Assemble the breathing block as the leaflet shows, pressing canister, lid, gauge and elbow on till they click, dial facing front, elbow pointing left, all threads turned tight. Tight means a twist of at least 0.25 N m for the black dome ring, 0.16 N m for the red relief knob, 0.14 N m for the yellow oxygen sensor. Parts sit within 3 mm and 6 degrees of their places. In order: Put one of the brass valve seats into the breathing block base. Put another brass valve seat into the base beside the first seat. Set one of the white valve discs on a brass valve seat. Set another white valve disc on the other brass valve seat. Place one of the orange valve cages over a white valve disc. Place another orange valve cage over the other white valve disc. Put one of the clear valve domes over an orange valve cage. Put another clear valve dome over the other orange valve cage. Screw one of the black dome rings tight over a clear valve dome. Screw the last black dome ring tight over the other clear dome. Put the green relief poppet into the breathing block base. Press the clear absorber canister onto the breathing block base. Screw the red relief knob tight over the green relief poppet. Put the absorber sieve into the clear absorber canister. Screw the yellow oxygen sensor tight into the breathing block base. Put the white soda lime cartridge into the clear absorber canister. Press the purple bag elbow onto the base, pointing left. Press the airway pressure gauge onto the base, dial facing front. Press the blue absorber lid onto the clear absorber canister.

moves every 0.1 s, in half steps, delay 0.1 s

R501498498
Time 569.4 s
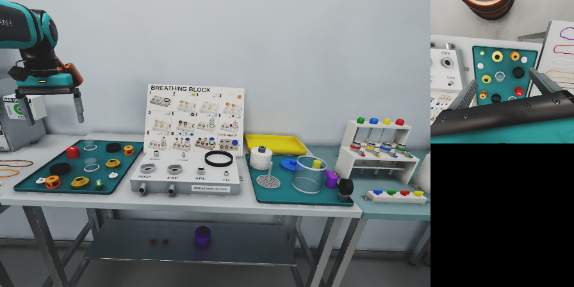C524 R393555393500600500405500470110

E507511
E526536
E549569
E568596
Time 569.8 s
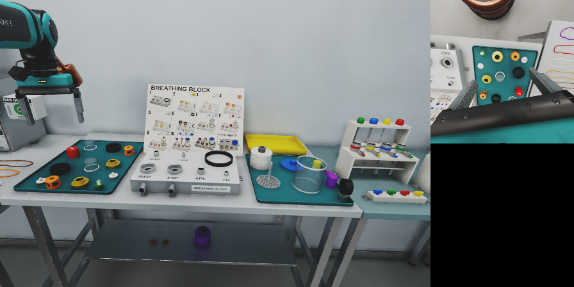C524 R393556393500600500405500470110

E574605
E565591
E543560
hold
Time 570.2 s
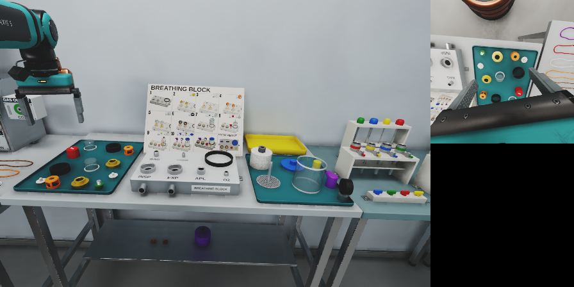C524 R393556393500600500405500470110

hold
hold
hold
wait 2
R508478500500484500500
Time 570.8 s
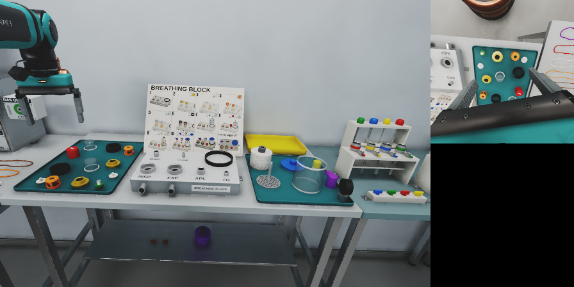C524 R393556393500600500405500470110

R517462505500462500500
R530454510502428501500
R544460515500400500500
R552474518500380500500
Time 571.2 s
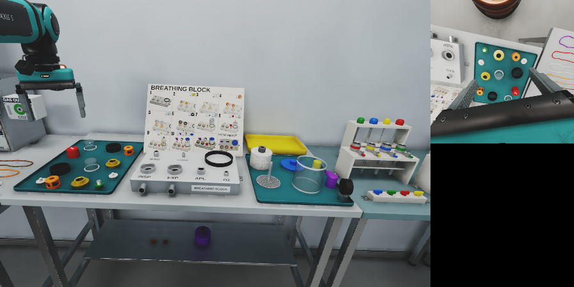C524 R395551394500600500411500454110

R556484521500372500500
R556492520500368500500
R558496521500366500500
R557496521500366500500
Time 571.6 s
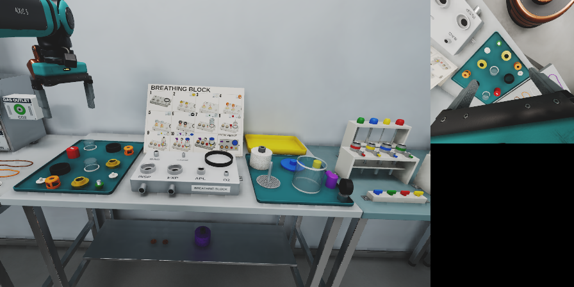C524 R404548397500600500460500408110

R558498522500366500500
R557498522502366500500
R557498521500366498500
R557498520501368498500
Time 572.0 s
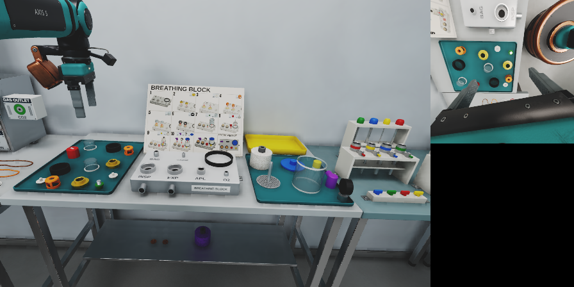C524 R413548401499600500534500406110

R555498521501372498500
R548498518500386500500
R538498513500408500500
R526498509499436498500
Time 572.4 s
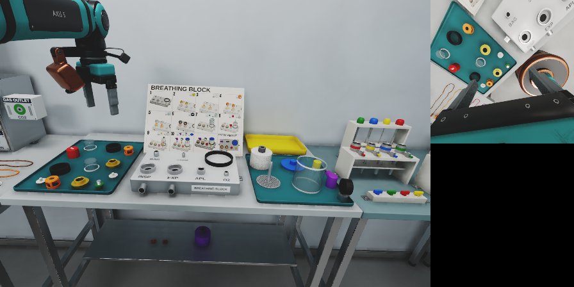C524 R422548404499600500587501451110

R514496503501464497500
hold
hold
R500498498500500500500
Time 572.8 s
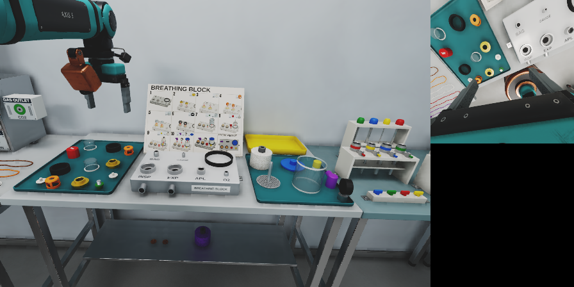C524 R425548406500600500597500477110

hold
R497500503500500500460
R482502521500500500460
R465510545500500500460
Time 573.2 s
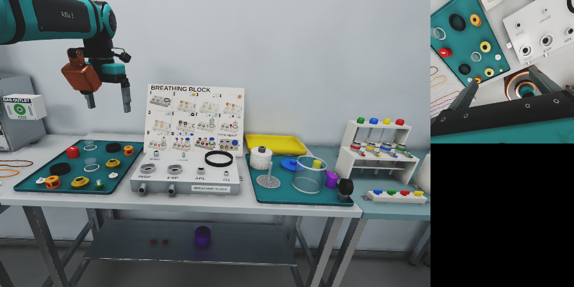C524 R425548406500600500597500478108

R446536570500500500460
R437566580
R441598573
R454622558
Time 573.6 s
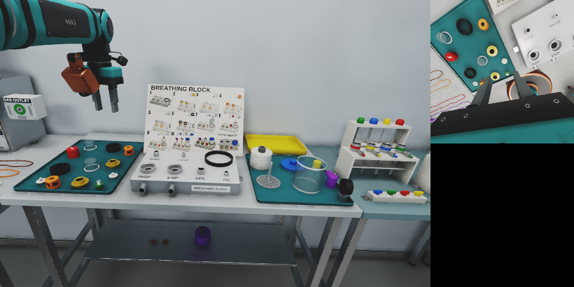C524 R418553415500600500597500478047

R469640536
R482648521
R492644508
R496634501
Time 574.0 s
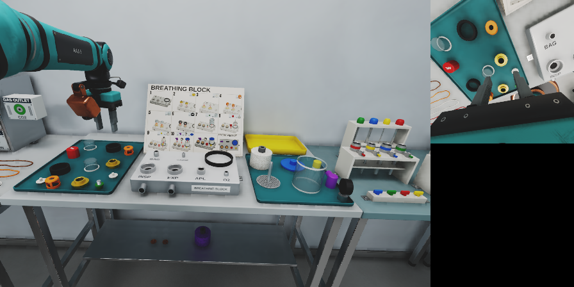C524 R412574423500600500597500478047

R500608498
R500582498
R500548498
hold
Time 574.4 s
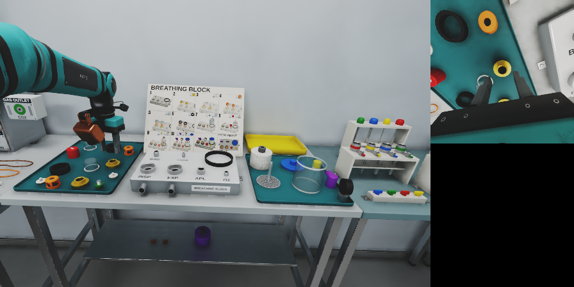C524 R412594424500600500597500478047

hold
hold
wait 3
R499494496
hold
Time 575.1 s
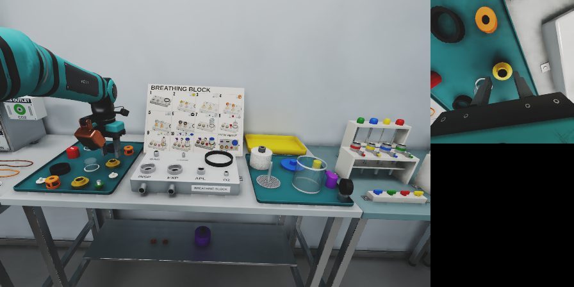C524 R412597424500600500597500478047

hold
hold
hold
R502514500
R502528500
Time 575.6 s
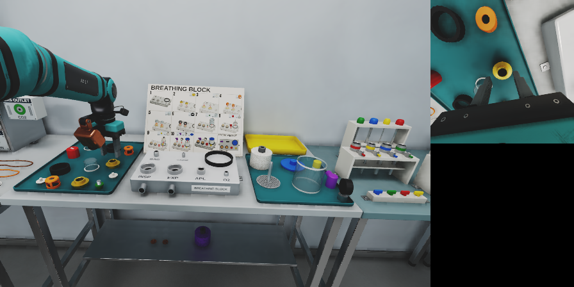C524 R412597424500600500597500478047

R502540500
R500540498
R500528498
hold
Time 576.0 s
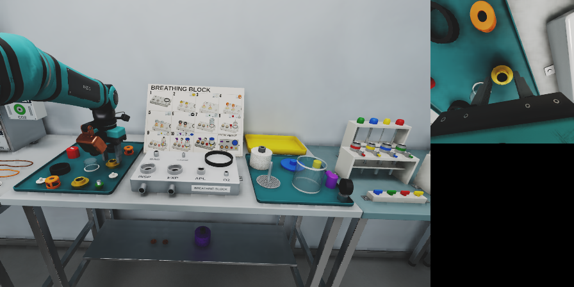C524 R412603424500600500597500478047

hold
hold
hold
R500498498500500500460
R500498498500500500460
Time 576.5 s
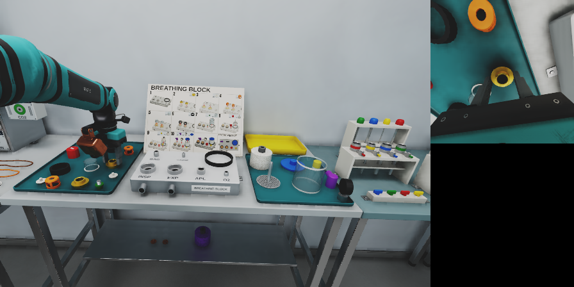C524 R412604424500600500597500478047

R500498498500500500468
hold
R501482498
R505456495
R520424487500502500500
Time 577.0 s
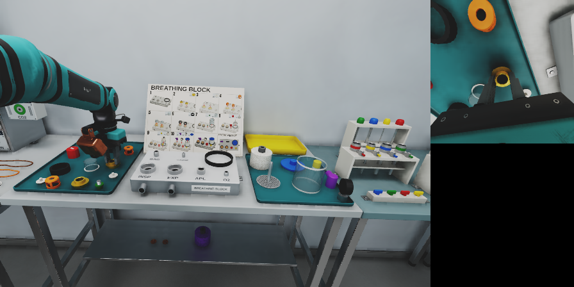C524 R412604424500600500597500478029

R539400474500504500500
R567398460500508500500
R594416445500510500500
R613442434500512500500
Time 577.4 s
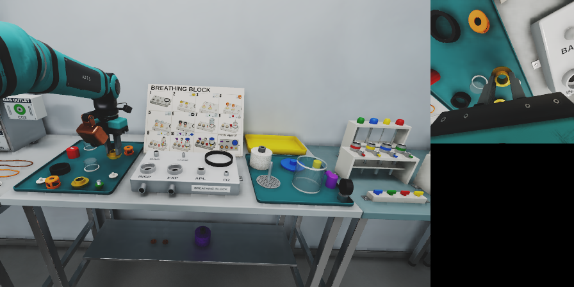C524 R417591421500600500597500476029

R625470427500512500500
R625488427500512500500
R620502428499512498500
R602508438499510498500
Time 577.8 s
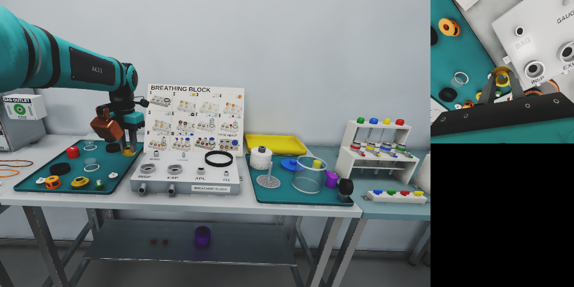C524 R436584410499600500595501470029

R579516452499508498500
R551516469
hold
R510504492
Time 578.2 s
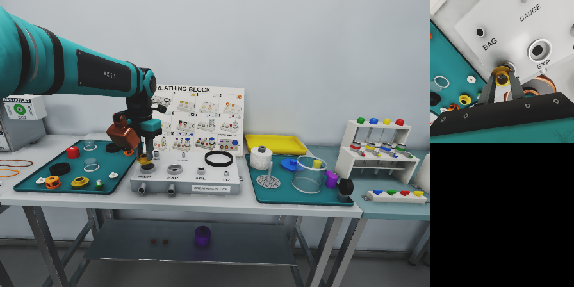C524 R450586402499600500594501465029

hold
hold
hold
R499504498
R499512498
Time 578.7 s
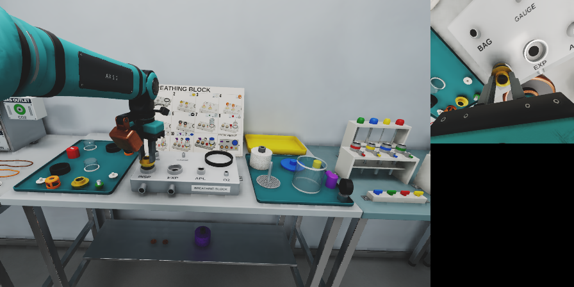C524 R451587401500600500594500465029

R499520498
R499524496
R499522496
R499520496
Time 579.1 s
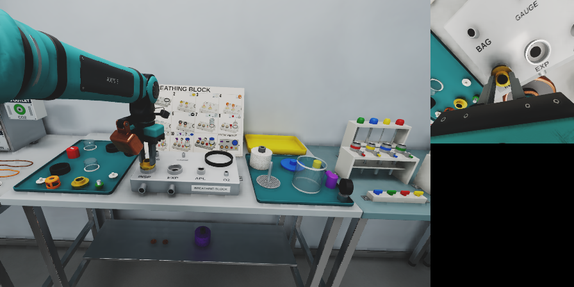C524 R451590401500600500594500465029

R499520498500502500500
R499524498
hold
hold
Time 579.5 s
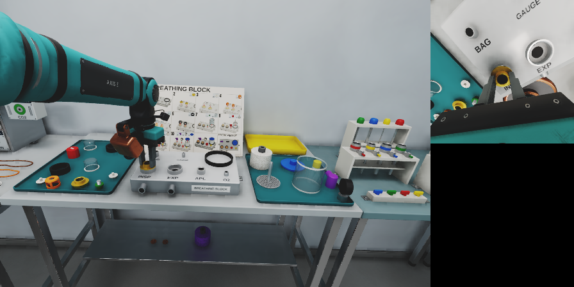C524 R451592401500600500593500464029

R499510498
R499500498
R499498498
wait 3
R499500498500500500517
hold
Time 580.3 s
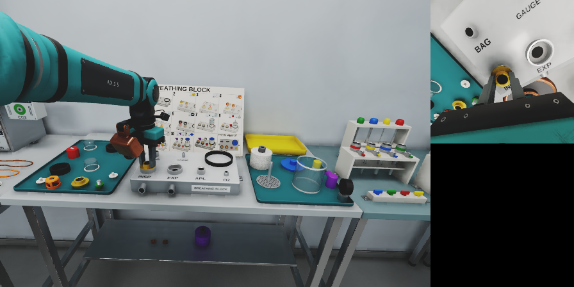C524 R451592401500600500593500464029

hold
R500496496
R499480496
R494452496
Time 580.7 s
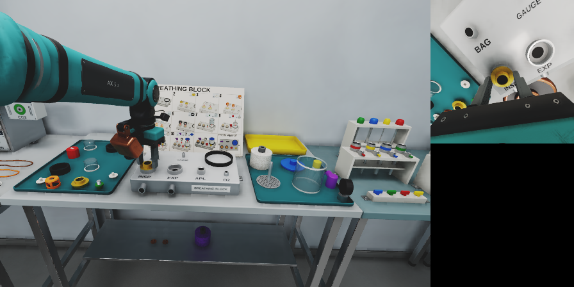C524 R451592401500600500593500465046

R472432494
R436428488
R394442481
R360464476
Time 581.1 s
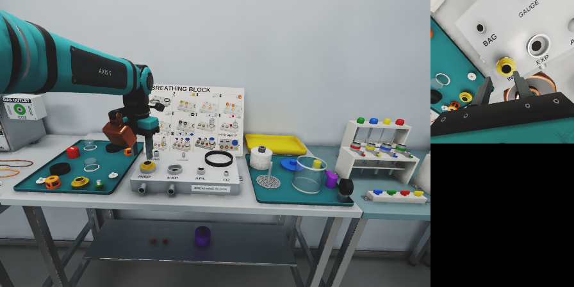C524 R446582400500600500593500464046

R342482473
R332492470
R335502471
R346508473
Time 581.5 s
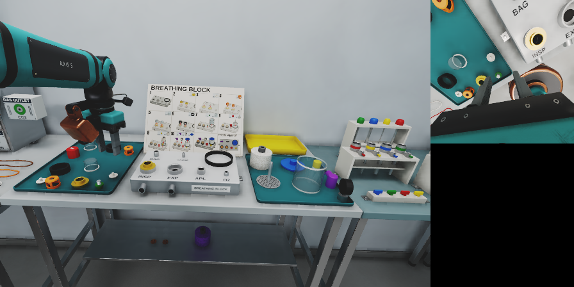C524 R421579396501600500593499464046

R373532476501500502500
R407566482
R442588488
R470590494
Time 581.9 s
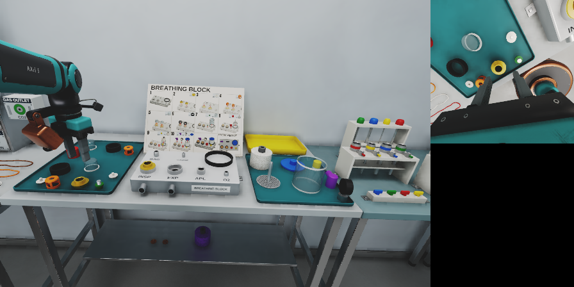C524 R401585393501600500593500464046

R488570496
hold
hold
hold
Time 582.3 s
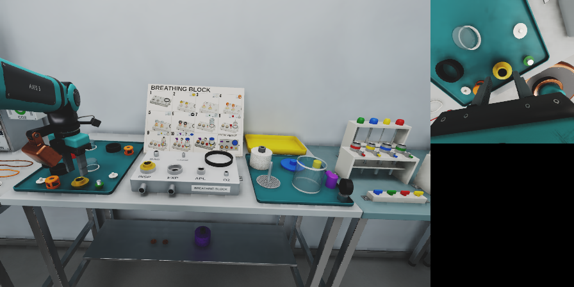C524 R399596393500600500593500464046

hold
hold
R502514499
R502530499
R502542499
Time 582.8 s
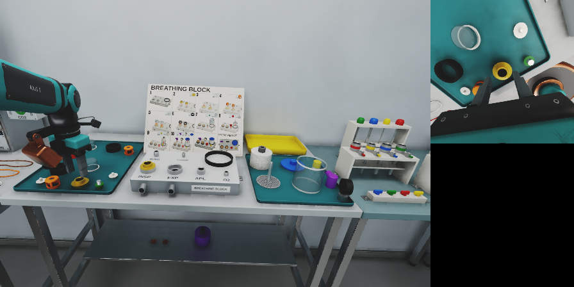C524 R399598393500600500593500464046

R500540500
R500526500
R499514498
hold
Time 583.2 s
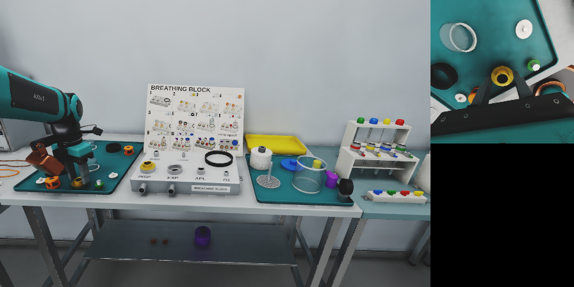C524 R399604393500600500593500464046

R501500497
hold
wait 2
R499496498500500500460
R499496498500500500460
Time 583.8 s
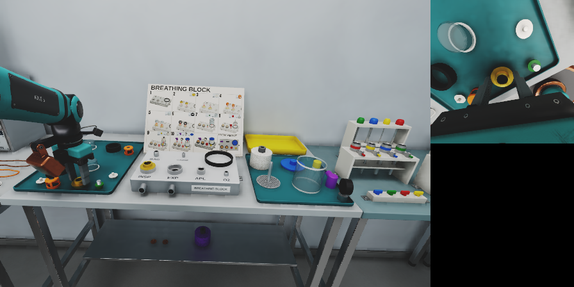C524 R399604393500600500593500464045

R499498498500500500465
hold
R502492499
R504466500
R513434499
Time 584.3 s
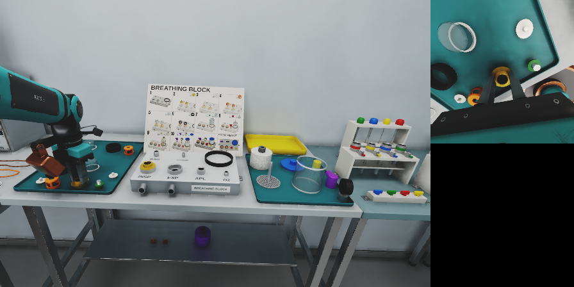C524 R399604393500600500593500464029

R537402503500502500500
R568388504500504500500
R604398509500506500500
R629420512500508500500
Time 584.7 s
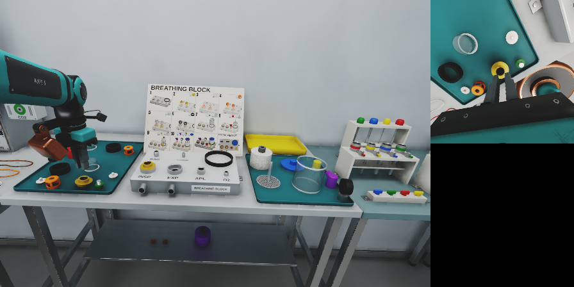C524 R405589394499600500593501463002

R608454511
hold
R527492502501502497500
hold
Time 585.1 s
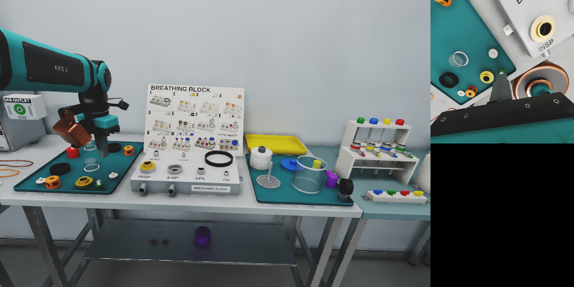C524 R421582395499600500592501460000

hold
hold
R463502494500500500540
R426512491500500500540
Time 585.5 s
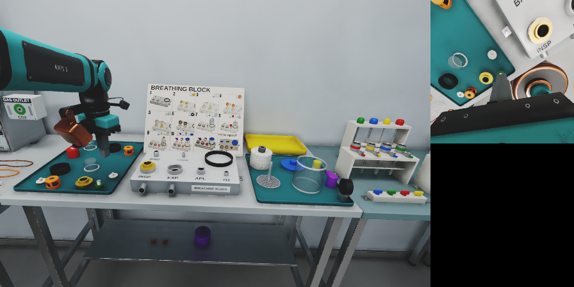C524 R421582395500600500592500460000

R396538487500500500540
R393564486500500500525
R418578488
R448576492
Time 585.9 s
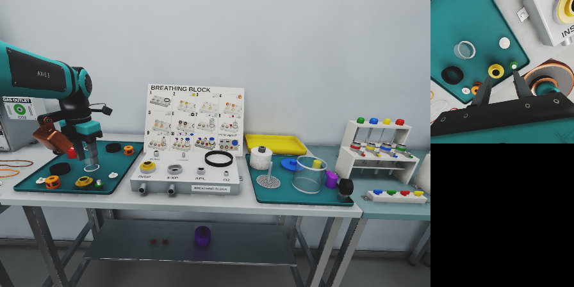C524 R406588394500600500592500460046

R477552497
R492528497
hold
hold
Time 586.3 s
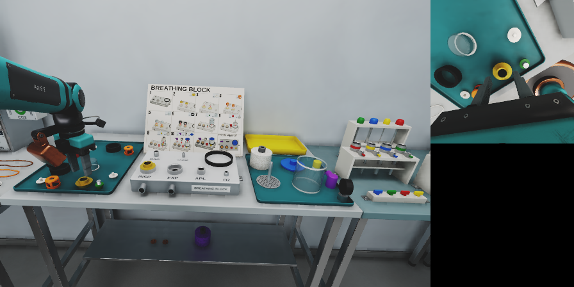C524 R402597393500600500592500460046

hold
hold
R500512500
R500528500
R500540500
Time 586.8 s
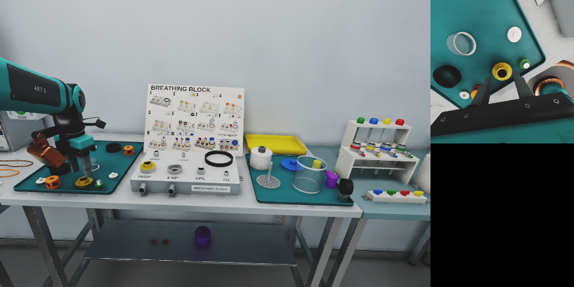C524 R402598393500600500592500460046

R500538500
R501526497
R501514497
hold
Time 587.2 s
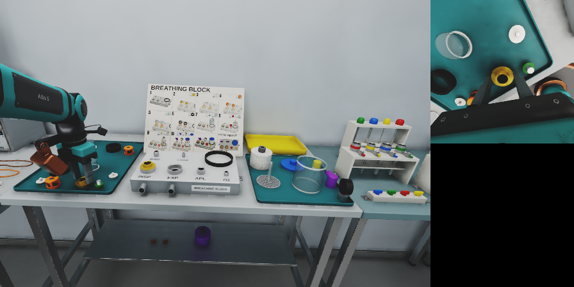C524 R402604394500600500592500460046

hold
hold
R500498500500500500460
R500498500500500500460
R500498500500500500460
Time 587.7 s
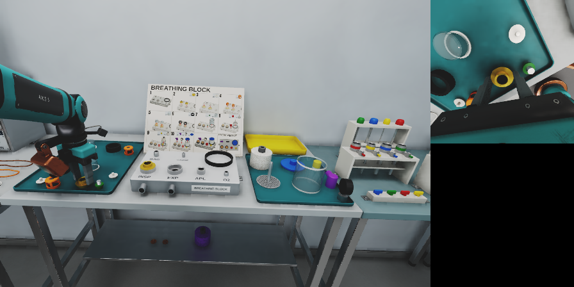C524 R402604394500600500592500460040

hold
R501492497
R504468498
R511436500
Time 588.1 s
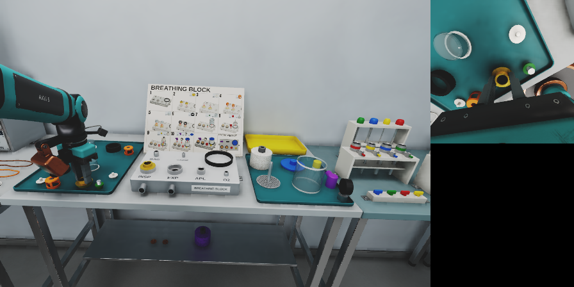C524 R402604394500600500592500460029

R536404502
R563388505500502500500
R598396510500504500500
R624418513500506500500
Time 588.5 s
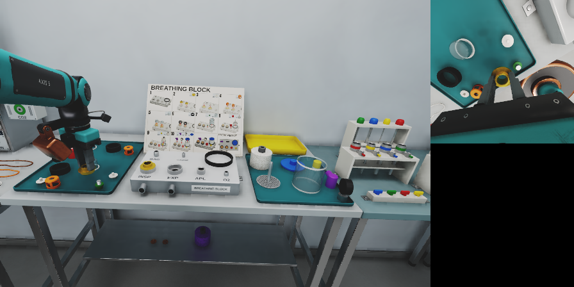C524 R408590394500600500592500460029

R643446515499506498500
R654466515501506497500
R657482515501506497500
R660492515501508497500
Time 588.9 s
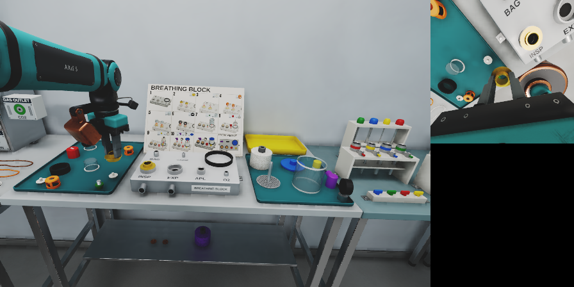C524 R430581397499600500590501457029

R659498516
R659502515499508498500
R651510515
R637520512501506497500
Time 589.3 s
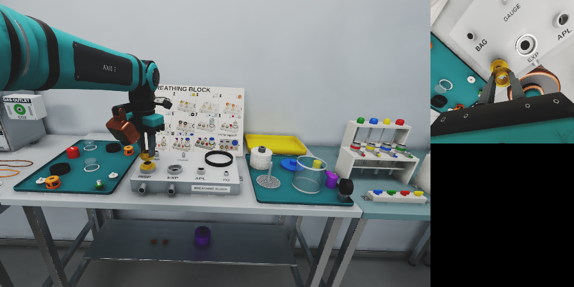C524 R456581400499600500589500453029

R605532510501504497500
R571536505501504497500
R538528502
hold
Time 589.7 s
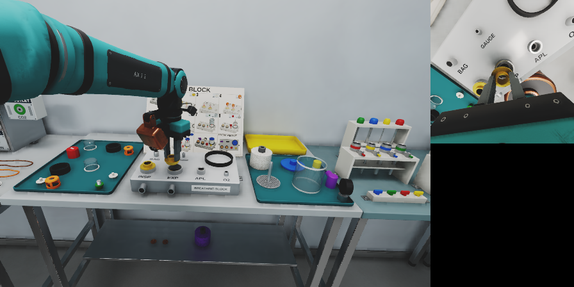C524 R472586401500600500587500451029

hold
R499500498
hold
hold
hold
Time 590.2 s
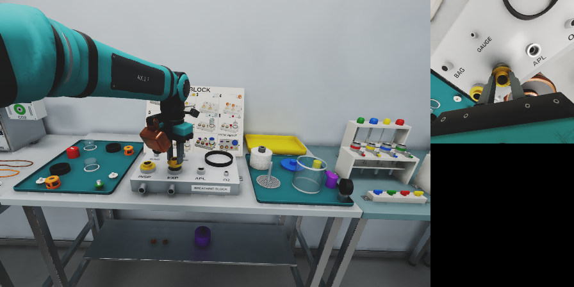C524 R473587402500600500587500451029

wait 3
R498504497
R498512497
R498520497
R498522497
R499522498
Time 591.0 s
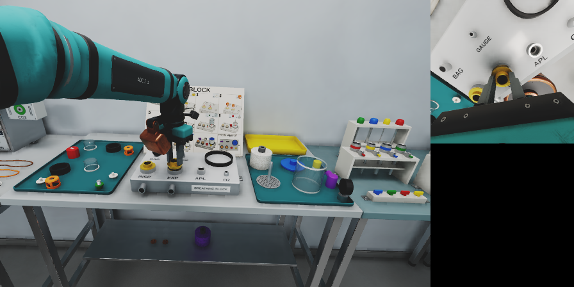C524 R473589402500600500587500451029

R499520498
R499520498
R499522498
hold
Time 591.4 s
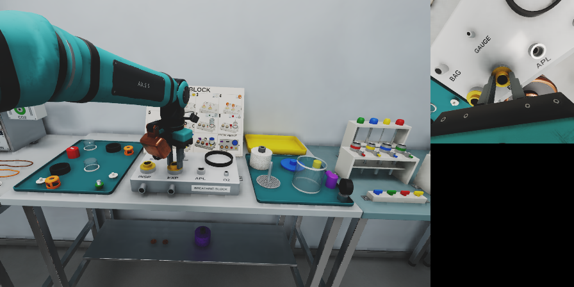C524 R473592402500600500587500451029

hold
R499510498
R499502498
R498500497
hold
R498498497
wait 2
R499500498500500500511
hold
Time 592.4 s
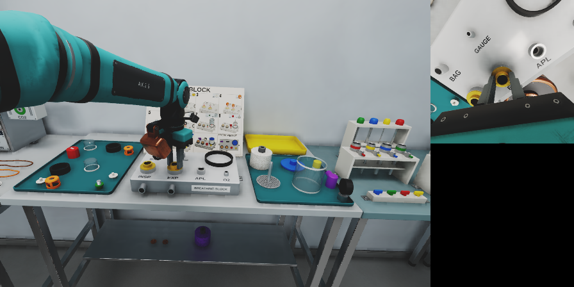C524 R473592402500600500587500451029

hold
hold
R498482497
R496456498
R481434499500504500500
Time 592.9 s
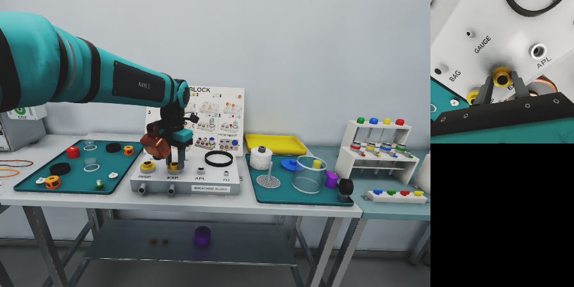C524 R473592402500600500587500451040

R457424501500510500500
R422436505500520500500
R386456507500528500500
R362476509500534500500
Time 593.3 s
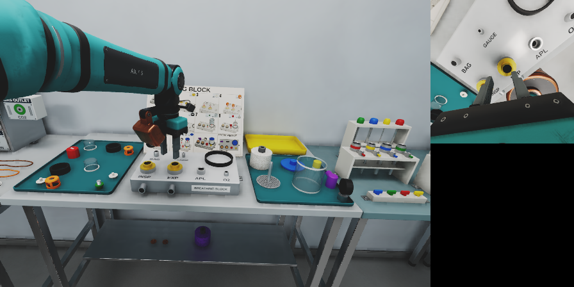C524 R468581402500600500585500447040

R349488510501536502500
R344494511501538502500
R345498509501538502500
R354506509501536501500
